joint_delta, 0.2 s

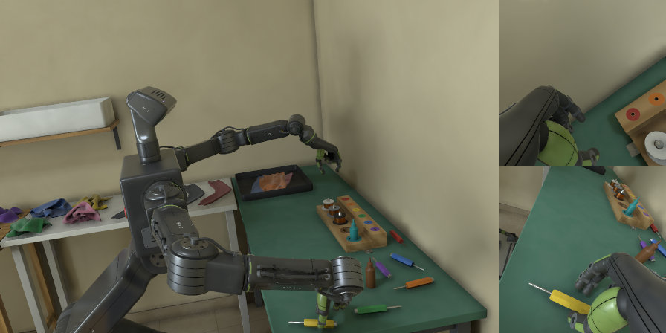R joints 90 88 -104 81 135 -78 -74, 348 -462 27, -21 16 -96, 46 88 4, 30, tips 15 24 124, 23 69 126, 7 69 125, -10 40 66, -22 39 59. L joints 91 33 -79 68 -110 64 -152, 675 189 148, 3 -4 -100, -99 16 -4, 25, tips 15 -19 124, 15 -75 125, 6 -43 74, -10 -40 66, -21 -39 60. Torso joints 282. Base. Camera 55 -1254 663, 20 94 -29, 96 -24 -12

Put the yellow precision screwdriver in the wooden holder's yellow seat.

R493498497496504506492499t500500500i500500500m500500500r500500500l500500500 L500500500500500500500499t500500499i500499500m500500500r500500500l500500500 B500500500
